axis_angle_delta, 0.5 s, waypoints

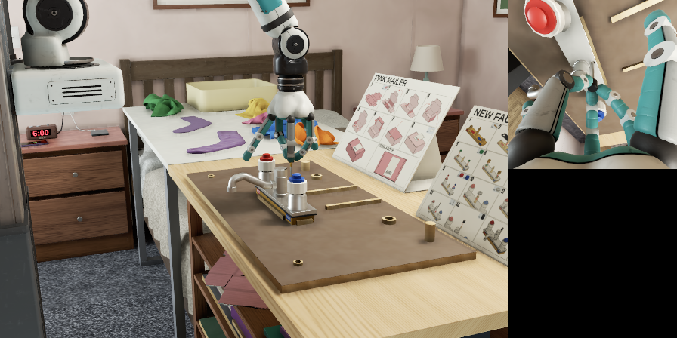R 539 -66 140, 0 0 -100, 21 -98 0, 10, tips 0 -13 146, 94 -31 143, 8 11 146, -8 10 147, -101 -33 139. Base. Camera 3 -1258 457, 34 91 -26, 93 -35 -2

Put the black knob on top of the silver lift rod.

position: -0.1 0.0 -0.4; gripper: 0.0; thumb: 0.0 0.7 -0.4; index: -0.5 0.1 0.3; middle: -0.4 -0.5 -0.3; ring: 0.5 -0.6 -0.4; little: 0.2 0.1 0.1
